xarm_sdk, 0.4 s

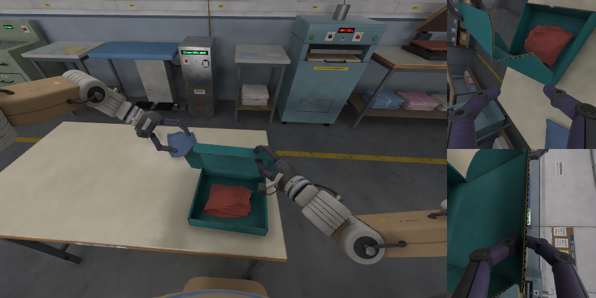R 458 -77 296, 84 50 -18, 21 1 98, 0, tips 0 -5 145, 0 8 144. L 524 183 271, 5 -74 -67, -37 61 -70, 62, tips 0 40 146, 0 -39 147. Base. Camera 99 5 676, 70 4 -71, 6 -100 0
right.set_servo_cartesian([458.0, -77.2, 295.6, 100.5, -5.7, 119.7])
right.set_gripper_position(0)
right.move_thumb(0.0, -5.2, 144.6)
right.move_index(0.0, 7.5, 144.0)
left.set_servo_cartesian([524.3, 183.5, 270.7, -133.6, -14.0, -163.1])
left.set_gripper_position(417)
left.move_thumb(0.0, 39.8, 145.8)
left.move_index(0.0, -38.6, 146.9)
base.move(0.0, 0.0, 0.0)

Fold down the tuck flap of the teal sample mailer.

right.set_servo_cartesian([443.4, -73.7, 296.0, 100.4, -5.7, 119.8])
right.move_thumb(0.0, 18.8, 128.8)
right.move_index(0.0, -29.5, 116.0)
left.set_servo_cartesian([510.5, 177.5, 267.3, -131.7, -12.1, -165.8])
left.move_thumb(0.0, 40.2, 145.8)
left.move_index(0.0, -38.4, 146.4)
base.move(0.0, -0.2, 0.0)
